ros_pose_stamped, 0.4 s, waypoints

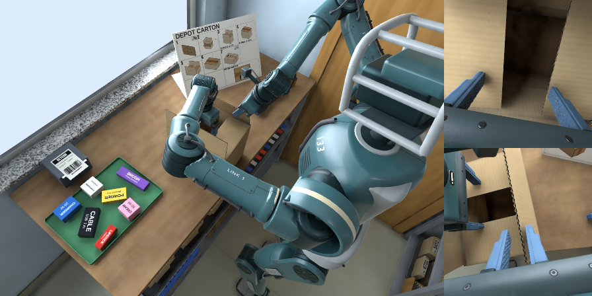R 414 -71 277, 47 4 -88, 9 -100 1, 24. L 499 26 199, 0 0 -100, -100 1 0, 99. Base. Camera 103 549 1038, 28 -49 -82, -80 -60 9
right_pose: {position: {x: 0.4137, y: -0.0711, z: 0.2772}, orientation: {x: -0.969, y: -0.045, z: -0.244, w: 0.007}}
right_gripper: {position: 0.0244}
left_pose: {position: {x: 0.4994, y: 0.0263, z: 0.1993}, orientation: {x: -0.703, y: 0.711, z: -0.001, w: 0.002}}
left_gripper: {position: 0.0993}
base: {forward: 0.0000, left: 0.0000, turn_left: 0.000}

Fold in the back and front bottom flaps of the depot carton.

right_pose: {position: {x: 0.4122, y: -0.0511, z: 0.2488}, orientation: {x: -0.966, y: -0.024, z: -0.240, w: 0.089}}
right_gripper: {position: 0.0201}
left_pose: {position: {x: 0.4994, y: 0.0255, z: 0.1960}, orientation: {x: -0.703, y: 0.711, z: 0.000, w: -0.001}}
left_gripper: {position: 0.0997}
base: {forward: -0.0001, left: 0.0002, turn_left: 0.000}
